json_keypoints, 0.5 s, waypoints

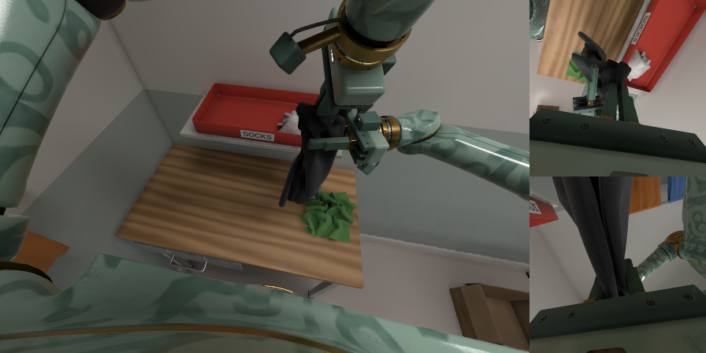R 396 -21 1278, -27 96 0, -96 -27 1, 23. L 397 -24 1352, 41 11 -90, 88 23 43, 5. Base. Head 11 54. Camera 92 14 1554, 57 12 -81, 20 -98 0
{"right": {"points": [428.4, -136.0, 1278.2, 416.3, -14.7, 1277.5, 374.8, -26.5, 1278.1]}, "left": {"points": [348.1, -37.8, 1460.1, 408.6, -21.6, 1357.0, 386.3, -27.4, 1346.1]}, "base": [0.0, 0.0, 0.000], "head": [0.199, 0.949]}

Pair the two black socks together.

{"right": {"points": [429.5, -139.9, 1278.6, 411.4, -20.3, 1278.0, 382.0, -28.7, 1278.4]}, "left": {"points": [348.1, -37.8, 1460.2, 409.4, -21.4, 1357.4, 385.7, -27.5, 1345.9]}, "base": [-0.1, 0.0, 0.000]}
